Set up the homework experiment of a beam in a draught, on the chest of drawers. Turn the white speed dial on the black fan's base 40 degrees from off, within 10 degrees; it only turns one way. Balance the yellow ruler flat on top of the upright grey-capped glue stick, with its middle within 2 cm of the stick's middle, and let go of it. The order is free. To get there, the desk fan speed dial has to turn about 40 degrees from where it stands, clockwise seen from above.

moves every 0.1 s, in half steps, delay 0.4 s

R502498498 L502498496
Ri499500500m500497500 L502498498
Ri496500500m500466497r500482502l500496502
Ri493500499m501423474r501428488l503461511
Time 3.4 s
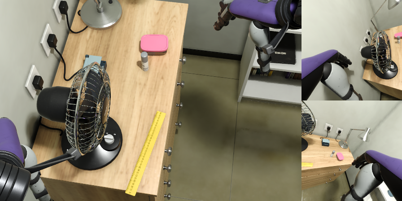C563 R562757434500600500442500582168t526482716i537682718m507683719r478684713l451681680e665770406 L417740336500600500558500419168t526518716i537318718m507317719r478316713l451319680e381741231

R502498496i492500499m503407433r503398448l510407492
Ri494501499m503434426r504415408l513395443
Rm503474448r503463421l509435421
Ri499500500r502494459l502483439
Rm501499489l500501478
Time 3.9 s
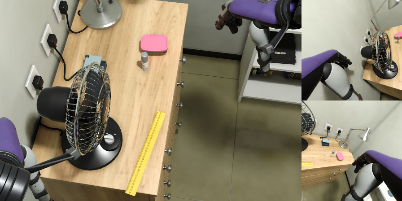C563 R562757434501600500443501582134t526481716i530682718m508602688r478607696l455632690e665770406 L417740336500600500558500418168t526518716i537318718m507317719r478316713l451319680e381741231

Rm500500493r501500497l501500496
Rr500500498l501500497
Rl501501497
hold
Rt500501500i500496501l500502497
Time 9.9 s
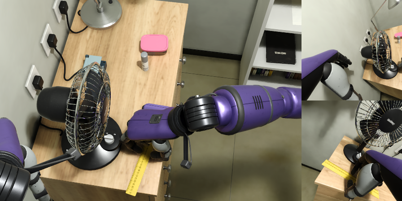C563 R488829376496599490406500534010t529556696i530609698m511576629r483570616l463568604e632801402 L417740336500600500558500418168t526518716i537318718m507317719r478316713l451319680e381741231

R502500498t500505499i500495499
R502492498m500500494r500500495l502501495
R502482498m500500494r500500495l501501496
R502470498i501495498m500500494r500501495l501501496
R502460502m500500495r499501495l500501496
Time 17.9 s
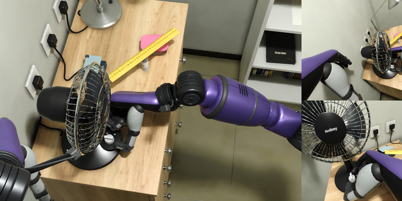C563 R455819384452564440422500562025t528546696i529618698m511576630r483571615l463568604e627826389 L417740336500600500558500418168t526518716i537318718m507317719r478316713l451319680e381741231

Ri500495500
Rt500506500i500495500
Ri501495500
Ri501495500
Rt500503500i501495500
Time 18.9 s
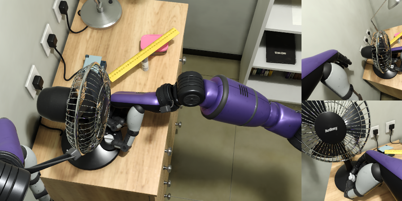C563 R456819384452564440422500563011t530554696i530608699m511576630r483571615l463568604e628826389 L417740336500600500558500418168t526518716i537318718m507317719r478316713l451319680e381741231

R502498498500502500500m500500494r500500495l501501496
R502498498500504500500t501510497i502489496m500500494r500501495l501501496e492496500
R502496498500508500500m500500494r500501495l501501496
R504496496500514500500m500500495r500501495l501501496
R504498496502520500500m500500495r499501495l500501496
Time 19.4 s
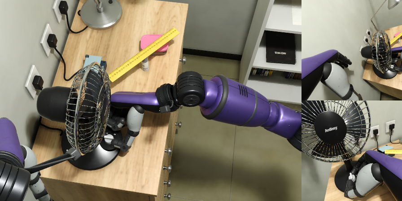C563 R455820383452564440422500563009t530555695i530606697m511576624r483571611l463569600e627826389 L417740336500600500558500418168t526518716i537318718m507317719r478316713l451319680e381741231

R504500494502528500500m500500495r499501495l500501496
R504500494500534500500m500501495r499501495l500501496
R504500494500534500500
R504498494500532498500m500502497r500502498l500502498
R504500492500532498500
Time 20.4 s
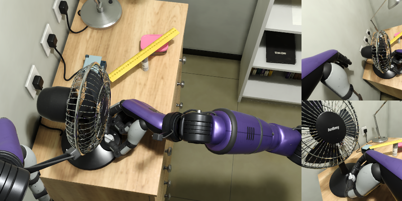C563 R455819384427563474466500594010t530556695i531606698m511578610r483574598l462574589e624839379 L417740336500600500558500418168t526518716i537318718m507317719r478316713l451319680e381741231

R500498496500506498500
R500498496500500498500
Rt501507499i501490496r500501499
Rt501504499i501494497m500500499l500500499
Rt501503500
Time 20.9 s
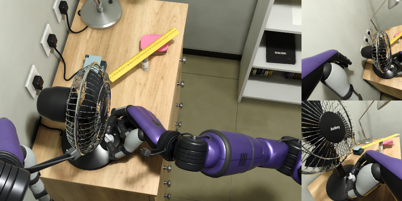C563 R455819385423564490487500599010t530556695i530606698m511579610r482575598l461574589e615843374 L417740336500600500558500419168t526518716i537318718m507317719r478316713l451319680e381741231

Ri501495498
Rt500501500i500498500m500500501l501500501
Rt500499500i500501500m500500501
Rt500498500i500502500
Rt500497500i500503500
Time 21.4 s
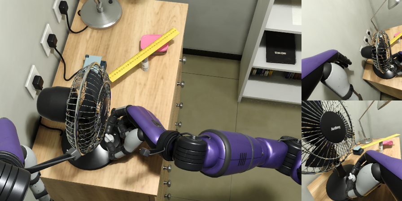C563 R455819385424564489486500599011t530555695i530606698m511579609r482575598l461574588e615842374 L417740336500600500558500418168t526518716i537318718m507317719r478316713l451319680e381741231

R502500498t500496500i499504500
Rt499490501i498511500m500498509r500496505l500499503
Rt499489501i498512499m500496513r500498505l502495506
Rt499493501i498511500m500497513r500497511l502496510
Ri499507500m499500510r500499507l501498505
R502498500500498500500t499500501i499503501m499501508r500498511l501499509
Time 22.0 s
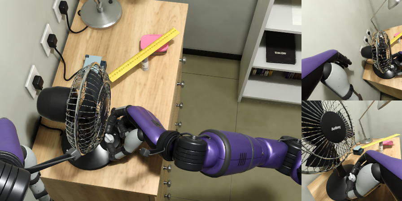C563 R455819384424564489486500599017t529551695i530610698m511579610r482575598l461574589e615842374 L417740336500600500558500418168t526518716i537318718m507317719r478316713l451319680e381741231

R510490501500494500500t500504500i501497500m500501504r500499506l501499505
R520480505500488500500t500506499i501493499m500500496r500500499l501500500
R530468506500482500500t500507498i501491498r500500495l501501496
R543462508500482500500m500500494r500500495l502501496
R558464503500494500500t500497500i499503501m500500504r500500504l500500503e547484523
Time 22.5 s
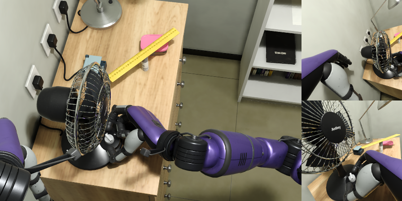C563 R455819384424564488485500599029t529543697i528622697m511576629r483571613l462569602e616842375 L417740336500600500558500418168t526518716i537318718m507317719r478316713l451319680e381741231

R570472498500506500500m500500504r500500504l500498504e543494512
R570480494500512500500i499504502l500500503e534504502
R564484492500514500500m500500503r500500503l501500502e524504499
R548490493500510498500
R532492496500506498500
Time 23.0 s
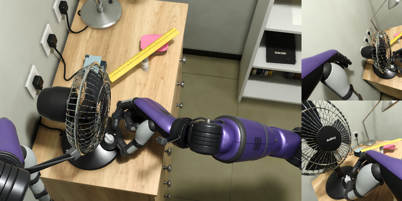C563 R467812386426564482476500597021t529548695i529616697m511576626r483571612l463569601e628838380 L417740336500600500558500418168t526518716i537318718m507317719r478316713l451319680e381741231

R516496499
hold
R500498498
R500496498500500498500
hold
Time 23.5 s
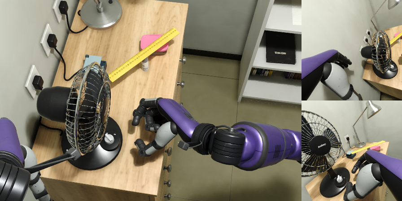C563 R480808385423563490486499599025t529546695i529619698m511576630r483571616l463568604e633840380 L417740336500600500558500418168t526518716i537318718m507317719r478316713l451319680e381741231

R502498498
hold
hold
hold
hold
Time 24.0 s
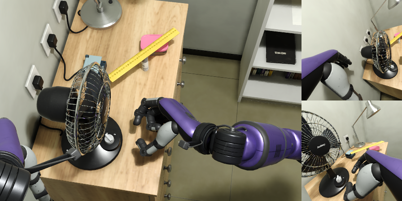C563 R480808385424564489486500599025t529546695i529619698m511576630r483571616l463568604e633839380 L417740336500600500558500418168t526518716i537318718m507317719r478316713l451319680e381741231

hold
hold
hold
hold
hold
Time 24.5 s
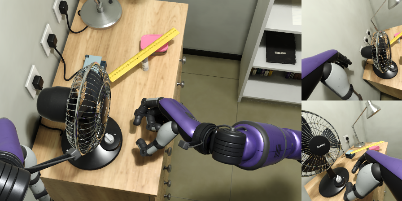C563 R481808385424564489486500599025t529546695i529619698m511576630r483571616l463568604e633839380 L417740336500600500558500418168t526518716i537318718m507317719r478316713l451319680e381741231

hold
hold
hold
hold
hold
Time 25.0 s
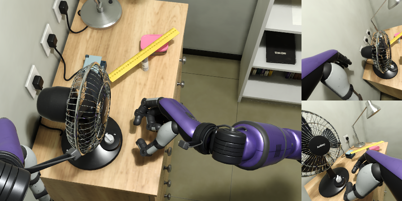C563 R481808385424564489486500599025t529546695i529619698m511576630r483571616l463568604e633839380 L417740336500600500558500418168t526518716i537318718m507317719r478316713l451319680e381741231

done
